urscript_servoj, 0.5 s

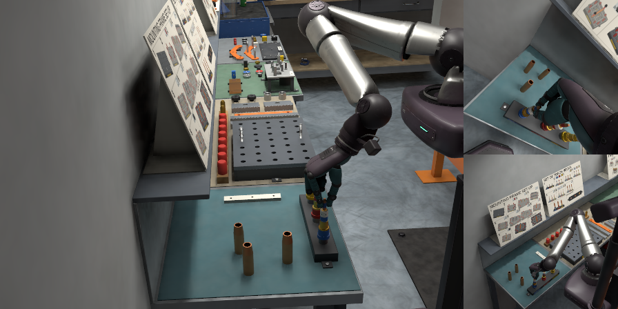R joints 36 81 67 135 44 -78 -65, 397 128 139, -3 3 -100, 100 -7 -3, 0, tips 14 34 125, 17 54 126, 6 45 70, -10 42 61, -22 41 56. Torso joints 877. Base. Camera 650 1075 753, -4 -89 -45, -100 8 -6
servoj([0.6319, 1.4098, 1.1661, 2.3588, 0.7759, -1.3532, -1.1398])
rq_move(255)
set_thumb([0.014, 0.034, 0.125])
set_index([0.017, 0.054, 0.126])
set_middle([0.006, 0.045, 0.070])
set_ring([-0.010, 0.042, 0.061])
set_little([-0.022, 0.041, 0.056])
set_torso([0.877])
set_base([0.000, 0.000, 0.0000])

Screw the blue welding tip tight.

servoj([0.6306, 1.4108, 1.1653, 2.3591, 0.7776, -1.3525, -1.1402])
set_thumb([0.005, 0.036, 0.125])
set_index([0.027, 0.055, 0.126])
set_middle([0.006, 0.045, 0.069])
set_little([-0.022, 0.041, 0.055])
set_base([0.000, 0.000, 0.0005])
